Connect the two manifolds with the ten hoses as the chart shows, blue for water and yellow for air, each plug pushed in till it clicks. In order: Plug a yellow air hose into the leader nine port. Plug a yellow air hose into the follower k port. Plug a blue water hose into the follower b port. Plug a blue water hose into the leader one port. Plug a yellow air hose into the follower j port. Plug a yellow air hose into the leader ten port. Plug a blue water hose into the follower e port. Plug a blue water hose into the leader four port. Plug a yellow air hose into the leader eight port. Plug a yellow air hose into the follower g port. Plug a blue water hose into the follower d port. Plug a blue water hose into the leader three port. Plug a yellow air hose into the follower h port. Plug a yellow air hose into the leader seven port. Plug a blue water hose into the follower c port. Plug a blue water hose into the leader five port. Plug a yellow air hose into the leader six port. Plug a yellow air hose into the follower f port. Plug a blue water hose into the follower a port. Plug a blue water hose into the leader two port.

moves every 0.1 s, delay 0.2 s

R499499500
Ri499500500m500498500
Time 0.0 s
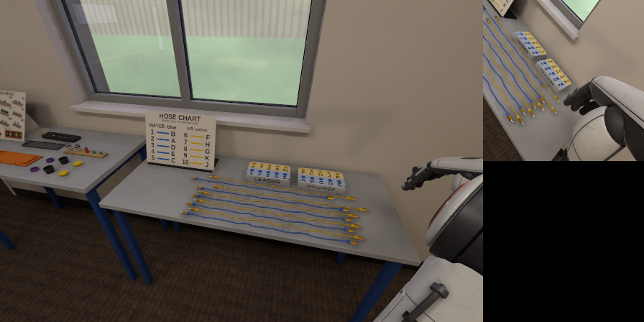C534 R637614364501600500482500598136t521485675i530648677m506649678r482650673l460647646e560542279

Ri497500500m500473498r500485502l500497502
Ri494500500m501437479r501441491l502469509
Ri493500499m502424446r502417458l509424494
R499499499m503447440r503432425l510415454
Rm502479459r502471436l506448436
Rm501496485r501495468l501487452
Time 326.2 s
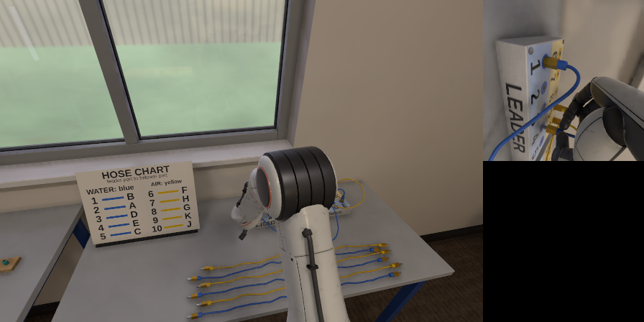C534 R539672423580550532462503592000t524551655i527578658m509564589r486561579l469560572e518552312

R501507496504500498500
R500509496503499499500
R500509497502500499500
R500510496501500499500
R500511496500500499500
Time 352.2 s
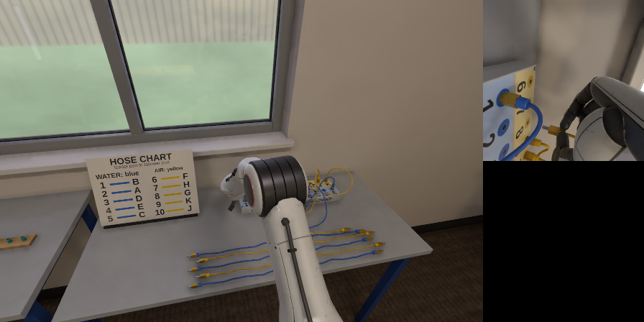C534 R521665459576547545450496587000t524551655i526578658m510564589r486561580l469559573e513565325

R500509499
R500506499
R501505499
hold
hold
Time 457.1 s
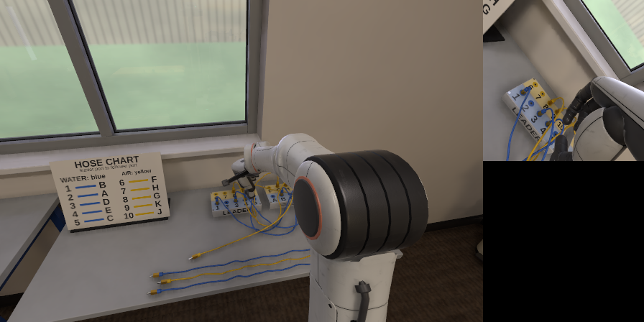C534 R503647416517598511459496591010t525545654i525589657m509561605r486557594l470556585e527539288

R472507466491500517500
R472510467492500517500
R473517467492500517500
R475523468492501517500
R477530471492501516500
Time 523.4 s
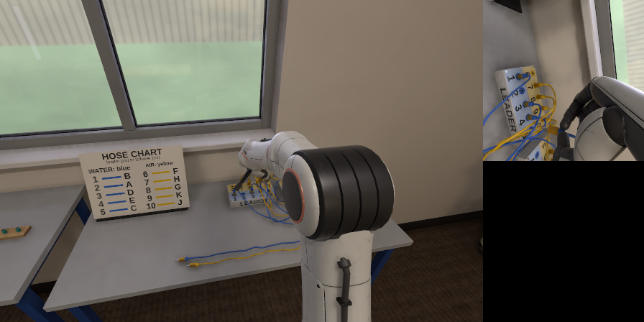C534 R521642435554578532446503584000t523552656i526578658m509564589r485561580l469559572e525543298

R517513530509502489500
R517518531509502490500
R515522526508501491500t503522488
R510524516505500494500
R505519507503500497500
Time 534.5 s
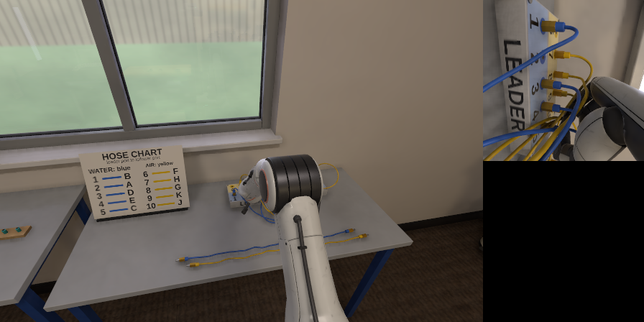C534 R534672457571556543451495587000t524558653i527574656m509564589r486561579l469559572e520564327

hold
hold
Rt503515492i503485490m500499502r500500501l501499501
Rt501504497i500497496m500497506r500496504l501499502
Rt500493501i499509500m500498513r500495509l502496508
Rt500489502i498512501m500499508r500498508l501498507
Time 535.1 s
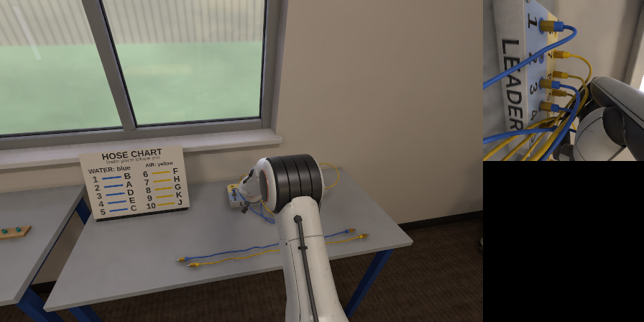C534 R534671457571556543451496587000t524558653i527574656m509563590r486561580l469559573e521564326

Rt502489502i499511501m500500505r500500505l500499505
Rt501494501i499507501m500500503r500500503l500499502
Rt500499500i499505501r500500503l500500502
Rm500500503r500500503l500500503
R501497500m500500503r500500503
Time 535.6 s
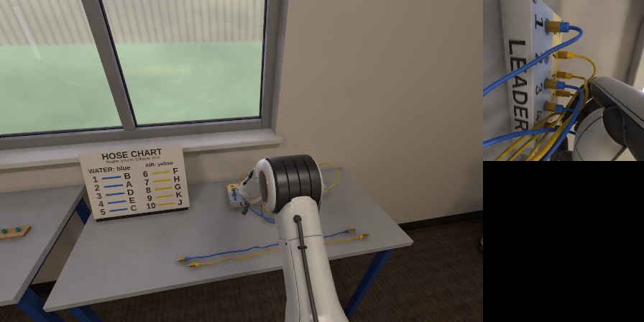C534 R534673457571556543451496587006t525546655i525587656m509561602r486557590l470555581e520565326

R501494500t500501500i500501501m500501503r500500502l501500502
R501492500i500500501
R501492501i500499501
Ri500498500
R501498499
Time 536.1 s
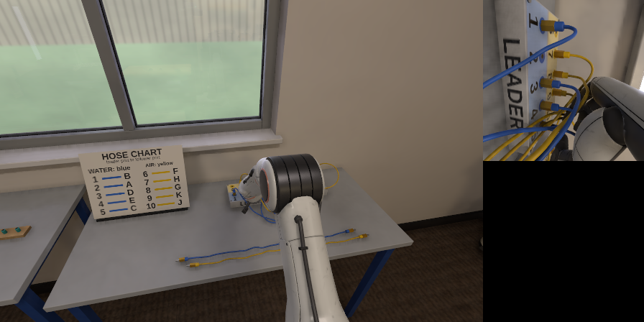C534 R534671457571556543451496587006t525548654i525588657m509562605r486557594l470556584e521564326

Ri500499500
R501499499i500499500
hold
Rt500501500i500498500
Rt500504500i501494500
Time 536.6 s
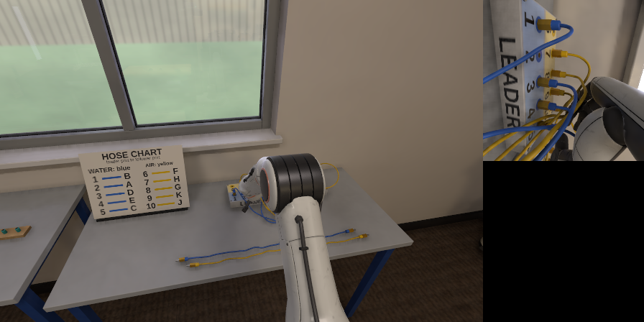C534 R535670457571556543451496587004t525548654i525586657m509562605r486557594l470556584e521563325

hold
Rt500504500i501494499
Rt500503500i501494499
Rt499503500i500495500
Rt500503500i500495500
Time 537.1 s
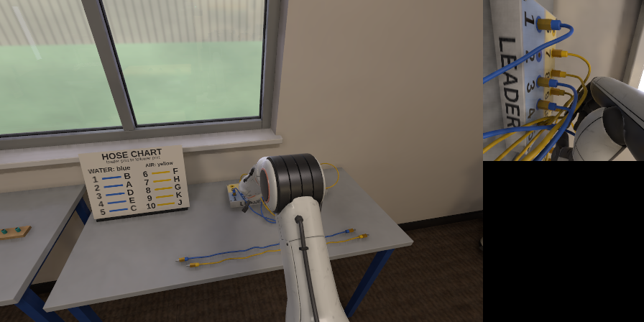C534 R535670457571556542451496587000t525553655i526579657m509562605r486557594l470556584e521563325

Rt500504499i501495499
Rt500505499i500499499
Rt501507496i501492496m500500499r500500499l500500499
Rt502515492i503485491m500499495r500500496l500500497
Rt503521487i505478486l501500496
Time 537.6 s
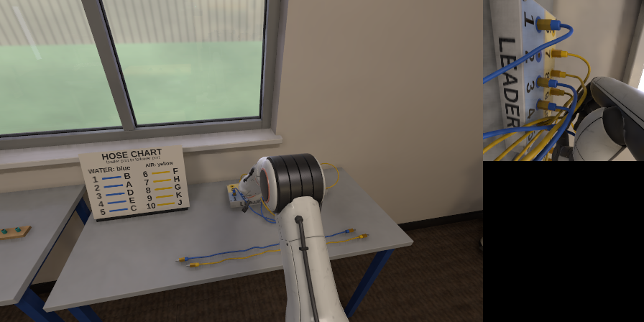C534 R535670457571556542451496587000t524554656i526577658m509562606r486557594l470556584e521563325

Rm500500495r500500496l501501496
R500502499t501519489m500500495r500500496l501501496
R500503499m500500496r500500496
R500505498i504483489m500500496r500501496l500501497
R500507497m500500496r500501496l500501497
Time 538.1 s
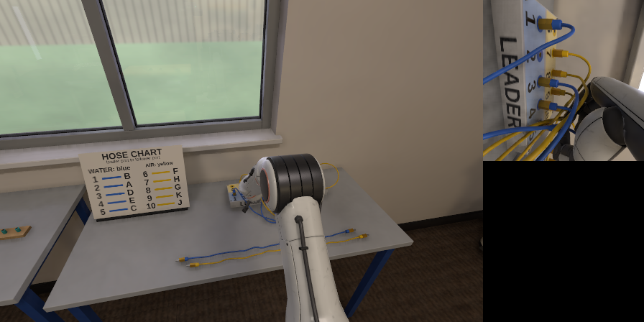C534 R535671457571556542451496587000t525557653i527572655m509562598r486557587l470557578e521564325

R499509497m500500496r499501496l500501497
R499510496t503518491i504482489m500500496r499501496l500501497
R499511497m500501496
R500511499r500502498l500501498
R502512499m500502498
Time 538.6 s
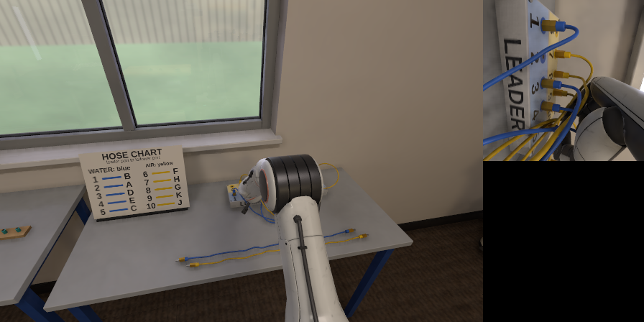C534 R534672457571556543451496587000t524558652i527573655m510562592r486558582l470558574e520564327

R504513497r500502499
R504514495r499502499
R503515493
R501516494
R499516496
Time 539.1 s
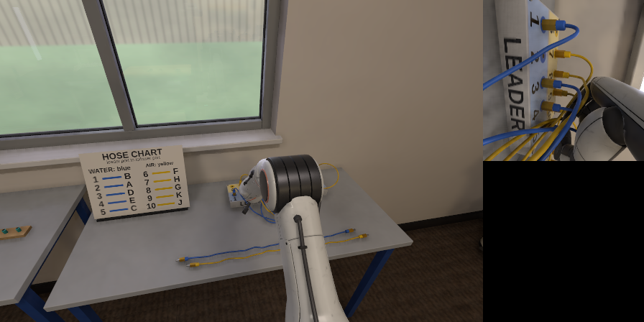C534 R535672458571556543451495587000t523558652i527573655m510564589r486561579l469559572e521565327

R499511497
R500505498
R501504499
hold
hold
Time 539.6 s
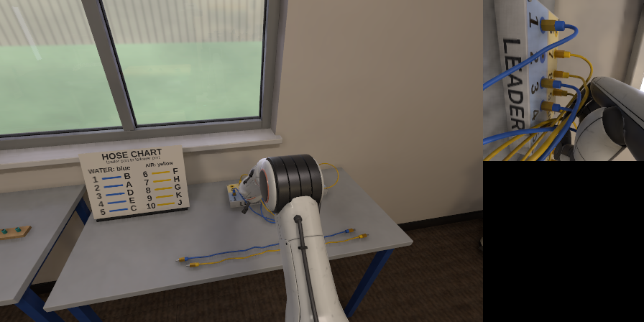C534 R534672458571556543451496587000t523558652i527573655m510564589r485561579l469559572e521564326

R501502497
R500500497t503512494i503487492m499499503r500500502l501499502
R497497496t502499499i500501497m499498507r500499505l502497504
R493493494t501488502i498513501m499498513r500497511l501497510
R486486490t501485503i498516501m500499508r500498507l500498506
R480479488t501487502i498513500m500500504l500499503
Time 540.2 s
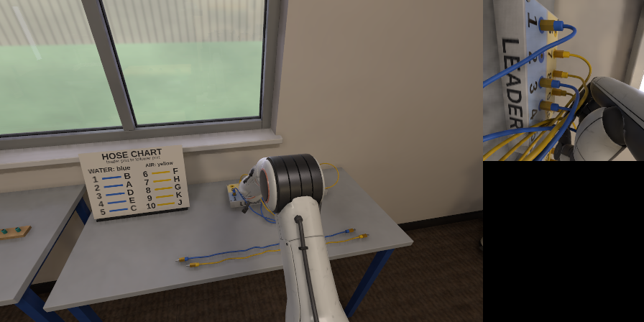C534 R534671457571556542451496587000t523558652i527574655m509563592r486560582l470558574e521564325

R481476486501501501500t500495501i499505500m500500503r500500503l500500503
R486476486502503503500i500499500
R493473485504506506500t500501500i500498500m500500503r500500503
R500472483506510510500t500501500m500501503r500499502l501500502
R509476483506512512500r500499502
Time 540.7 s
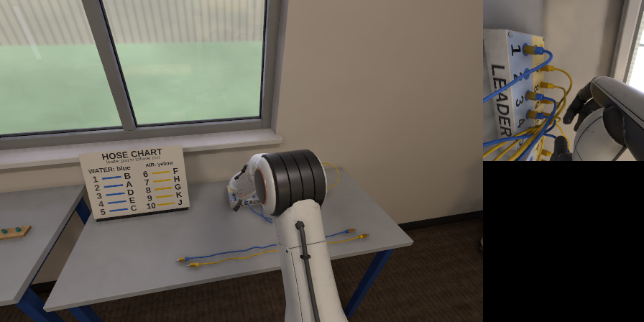C534 R526661451570557543452494587012t524543655i525591656m509561603r486558591l469556583e518557318

R517481484506514512500
R521486485505514511500
R522489486505514510500
R522491486506515510500
R522494486506515510500
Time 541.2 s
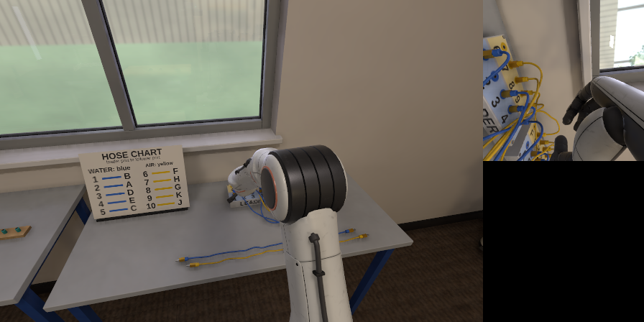C534 R531650442565567535475475594011t524544655i525590656m509562605r486557594l470556585e520549308

R522494487506515510500
R522496487505515510500
R521496487506515510500
R520496488506515509500
R520498488506515509500
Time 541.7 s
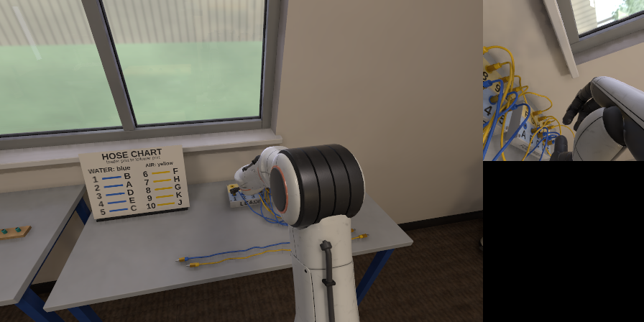C534 R542647434559576526507463593011t524544655i525590656m509562605r486557594l470556585e523547304

R520499487506515509500
R520498487507515508500
R519498487507515508500
R519499488507515508500
R519499488507515508500
